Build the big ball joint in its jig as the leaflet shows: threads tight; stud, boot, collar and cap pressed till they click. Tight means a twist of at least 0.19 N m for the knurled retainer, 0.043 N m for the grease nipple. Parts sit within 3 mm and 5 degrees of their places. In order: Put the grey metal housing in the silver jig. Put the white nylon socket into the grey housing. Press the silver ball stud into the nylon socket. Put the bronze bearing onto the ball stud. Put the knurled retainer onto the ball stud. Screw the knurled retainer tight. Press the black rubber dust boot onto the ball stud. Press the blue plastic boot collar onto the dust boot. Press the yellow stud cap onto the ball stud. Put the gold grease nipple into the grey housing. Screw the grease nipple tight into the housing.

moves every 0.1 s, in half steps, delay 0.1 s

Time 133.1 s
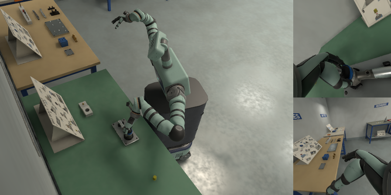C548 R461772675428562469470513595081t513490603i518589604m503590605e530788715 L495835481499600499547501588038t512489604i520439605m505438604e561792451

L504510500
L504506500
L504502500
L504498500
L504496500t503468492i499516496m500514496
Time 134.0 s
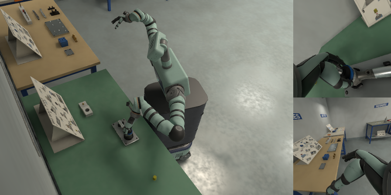C548 R460772674428562469470513595081t513490603i518589604m503590605e530788715 L495834481500600500547500588042t513491605i520437605m504436605e561792451

Lt500502500i499498500m500498500
Lt500505499i500495500m500495500
Lt500505499i500490499m500491500
Lt500502500i500492500m501493500
Li500496500m501497500
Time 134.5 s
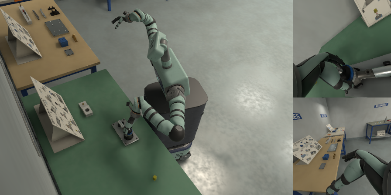C548 R460772674428562469470513595081t513490603i518589604m503590605e530788715 L495834481500600500547500588051t513495604i520431605m504431605e561792451

Lt500498500
Lt500498500
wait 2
L504476498501498502500
L511456492499494503500t500496500i500503500m500503500
